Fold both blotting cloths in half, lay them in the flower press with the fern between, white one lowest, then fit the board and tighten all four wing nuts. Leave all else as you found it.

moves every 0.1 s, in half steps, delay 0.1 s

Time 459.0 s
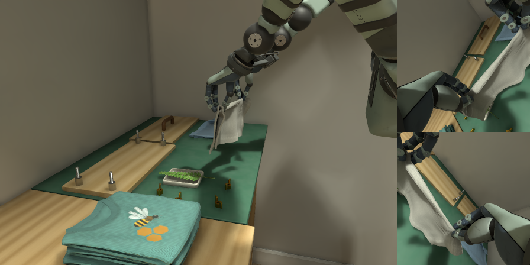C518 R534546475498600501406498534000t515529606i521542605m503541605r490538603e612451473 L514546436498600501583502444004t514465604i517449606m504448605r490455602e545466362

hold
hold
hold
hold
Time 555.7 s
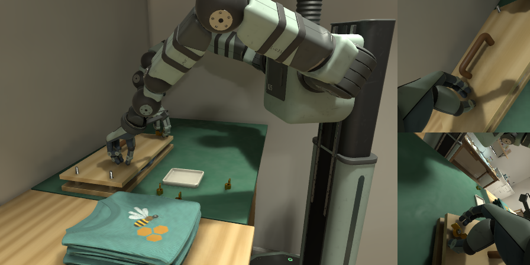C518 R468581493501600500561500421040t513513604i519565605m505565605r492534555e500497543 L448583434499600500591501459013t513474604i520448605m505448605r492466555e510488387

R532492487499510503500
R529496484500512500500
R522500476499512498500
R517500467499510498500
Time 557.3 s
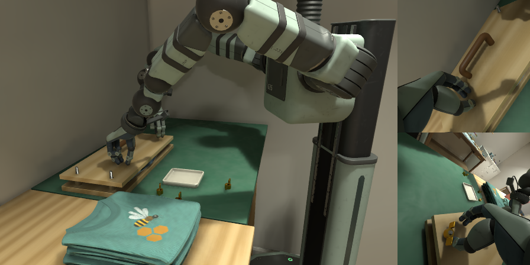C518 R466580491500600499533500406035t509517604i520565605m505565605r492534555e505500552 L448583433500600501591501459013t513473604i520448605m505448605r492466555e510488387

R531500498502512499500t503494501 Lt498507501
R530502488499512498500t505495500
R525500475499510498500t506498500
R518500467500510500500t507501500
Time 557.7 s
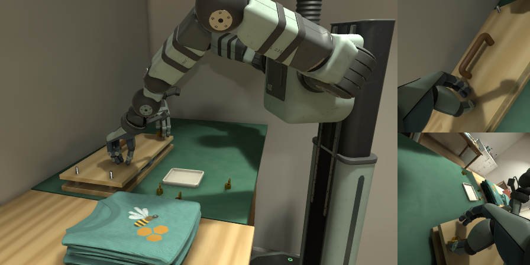C518 R472580491500600500525500403045t509508604i520565605m505565605r492534555e508502557 L448583434500600500591501459013t512474604i520448605m505448605r492466555e510488387

R501500460500510500500t506504500
R489500459500510500500t505506500
R475500468500510500500t503508500 Lt500506502
R464498480500512500500t500509500
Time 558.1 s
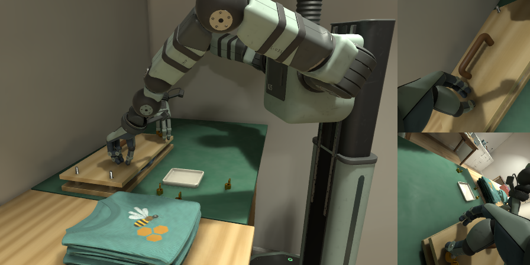C518 R471580484500600500517500402046t516507605i520565605m505565605r492534555e505502554 L448583434499600500591501459013t512474604i520448605m505448605r492466555e510488388

R461498498500512500500t498509500
R465500514500510500500t496507499
R473502528500510500500t494504499
R486502534500510500500t493501500
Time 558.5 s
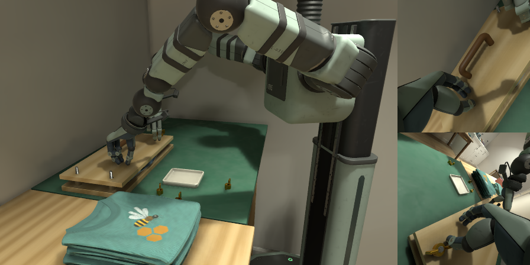C518 R464580484500600500509500400035t518518604i520565605m505565605r492534555e504503553 L448583433499600500591501459012t513473604i520448605m505448605r492466555e510488387

R501502535500510500500t493498500
R514502531500512500500t495495501
R523504524502512499500t497493501
R530504513502510499500t499491501
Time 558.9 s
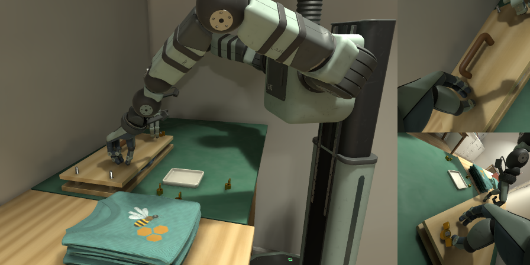C518 R465579491499600500500500400033t509520604i520565605m505565605r492534555e509503558 L448583433500600500591501459013t513473605i520448605m505448605r492466555e510488387

R532504502499510498500t501491501e518514522 Lt499507501
R532502489499510498500t503491501
R527502479499510498500t505494501
R517502469502512499500t507497500
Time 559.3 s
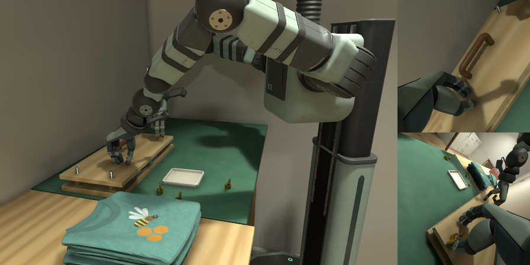C518 R470580490500600499492499400044t507509604i520565605m505565605r492534555e511505562 L448583434500600500591500459014t512474604i520448605m505448605r492466555e510488387

R505500463502512499500t508501500
R491500461500510500500t507504500
R477500470500510500500t506507500
R467500482500510500500t503509500
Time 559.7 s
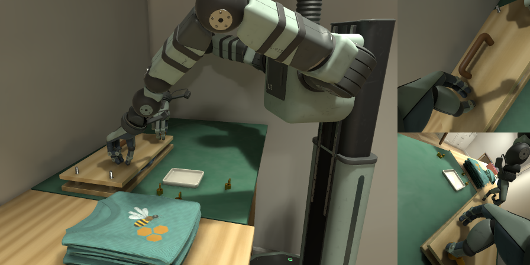C518 R469580484500600500485500401047t514505604i520565605m505565605r492534555e508505558 L448583434499600500591501459013t512474604i520448605m505448605r492466555e510488388

R461500498500510500500t501510500
R464500512500512500500t498509500
R475500525500512500500t495507499
R486500534500510500500t494504499
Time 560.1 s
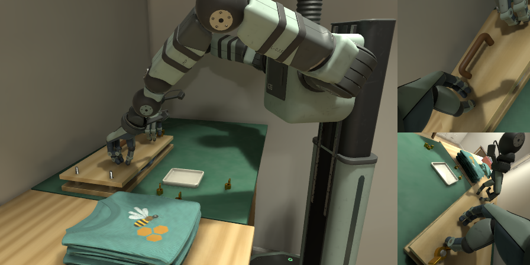C518 R462580484500600500477500403038t519515604i520565605m505565605r492534555e507505557 L448583434499600500591501459013t513473604i520448605m505448605r492466555e510488388

R501502535500510500500t493501500
R514502531500510500500t493497500
R524504522500510500500t494494501
R527504512500510500500t496491501
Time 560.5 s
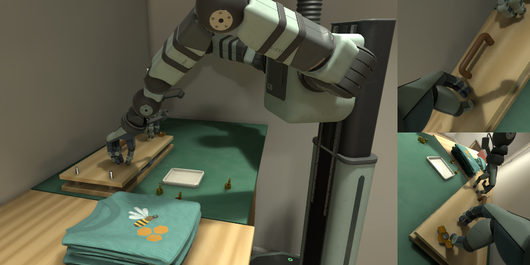C518 R462579490500600499469499405030t512522603i520565605m505565605r492534555e512505562 L448583433499600501591501459013t513473604i520448605m505448605r492466555e510488387

R521504506502506499500t498489501 Lt499506502
Rt501488501 Li500500501
Rt504490501
Rt505492501
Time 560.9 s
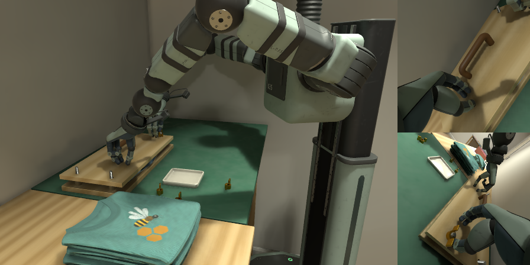C518 R465580491499600500466500406039t507514604i520565605m505565605r492534555e513505564 L448583434499600500591501459013t513473605i520448606m505448605r492466555e510488387

Rt506495501
Rt506497501 Li500500499
Rt506499500
Rt505500500
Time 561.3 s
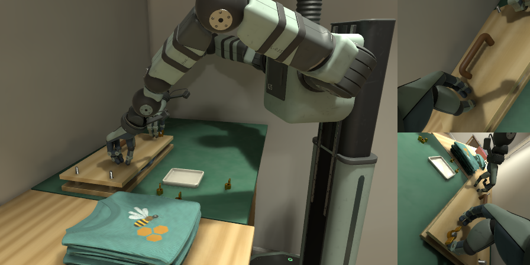C518 R465580492500600500466500406043t511509605i520565605m505565605r492534555e513505564 L448583434499600500591501459013t513473605i520448605m505448605r492466555e510488387

Rt505501500 Li500499500
Rt504501500
R501500497500502500500t503502500
Rt503502500
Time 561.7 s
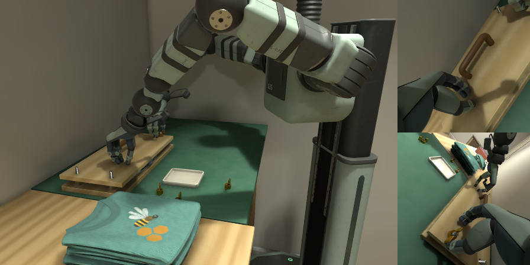C518 R465580492500600500466500406042t513510605i520565605m505565605r492534555e513505564 L448583434500600500591501459013t513473605i520448605m505448605r492466555e510488387

Rt503503500
hold
R508500493t502503500
R517500486499500498500t502504500
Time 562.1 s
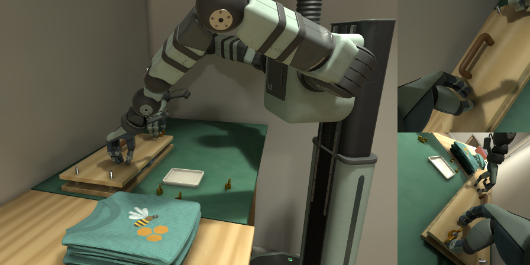C518 R466580491500600500465500406042t513511605i520565605m505565605r492534555e513505564 L448583434500600500591501459013t512473605i520448605m505448605r492466555e510488387

R518500479 Lt500506501
R517500474e491508490
R506500468t503504500
R494500464
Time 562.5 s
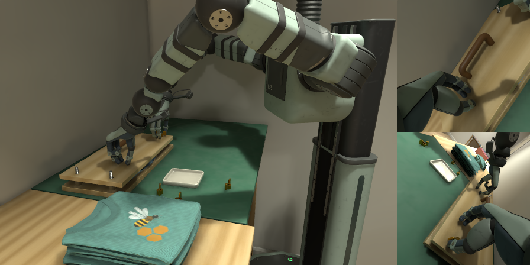C518 R469580488501600500466500406041t513511605i520565605m505565605r492534555e512506563 L448583434500600500591501459013t512473604i520448605m505448605r492466555e510488387

R479500469
R470500478
R465500495t499505499 Lt500507501
R465500509t498505499
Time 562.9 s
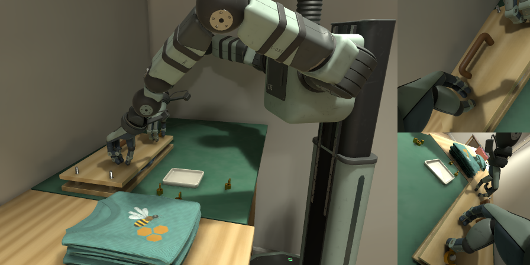C518 R464580483501600500465500406040t517512605i520565605m505565605r492534555e508506558 L448583433499600500591501459013t513473604i520448605m505448605r492466555e510488387

R474500523t496504499
R483500533
R499500534t494500500
R511502532t495497500
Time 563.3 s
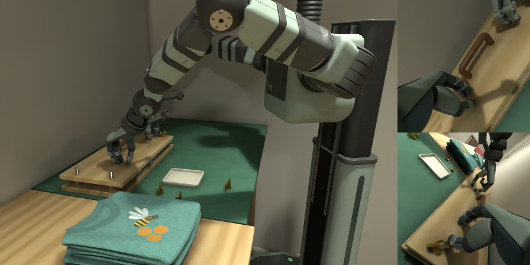C518 R460580487500600499465499406034t515519604i520565605m505565605r492534555e509506560 L448583433499600501591501459013t513473604i520448605m505448605r492466555e510488387

R523502524t495495501 Li500500501
R530502513502502499500t497493501 Lt499506502
R530502501t499492501
R529502493t502498501m500499500
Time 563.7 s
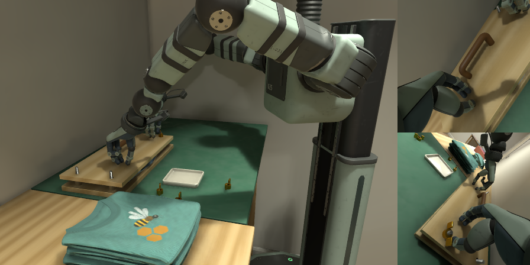C518 R464580492500600500465500407035t509518604i520565605m505565605r492534555e513506564 L448583434499600501591501459013t513474604i520449605m505448605r492466555e510488387

R522502495t504504501i500496500m500495500
R513502502 Li501498500
R509504508500502500500t505500500i500496500m500495500
R507504508500506500500t505498500i500496500m500495500
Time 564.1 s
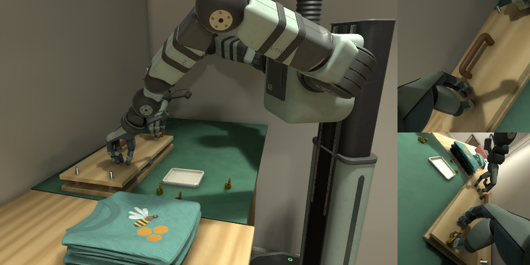C518 R467580492500600500464500407030t508519605i519562605m505561605r492534555e515506565 L448583434499600500591501459013t513474604i520448605m505448605r492466555e510488387

R506502504499512498500i500496500
R503500503499516498500t503501500i500501500m500499500
R503500501500524500500t503508499i500499500m500497499r500500499 Li500499500
R500500500500532500500t503512498i500497499m500495498r500500497
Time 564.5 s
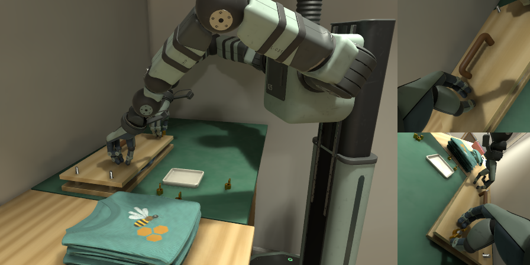C518 R467581493501600500456500410029t511518604i520559605m505559606r492534555e516507567 L448583434499600500591501459013t513473604i520447605m505448605r492466555e510488387

R499500498500536500500t502507499i500498500m500496499e504510505
R499500496500538500500t502506499i500499500 Li499500500
R499500496500538500500m500497499r500500498 Li500501500
R499498496500536500500t502506499i500498500m500496499r500500498 Li500501500
